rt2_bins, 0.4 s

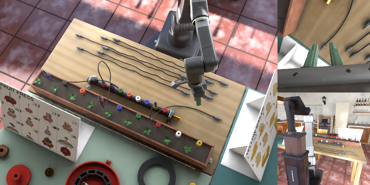R 547 214 159, 21 27 -94, -79 -52 -33, 24. Base. Camera 1107 189 1519, -34 -16 -92, -36 93 -3

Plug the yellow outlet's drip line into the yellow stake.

0 125 165 104 162 163 96 199 128 128 128
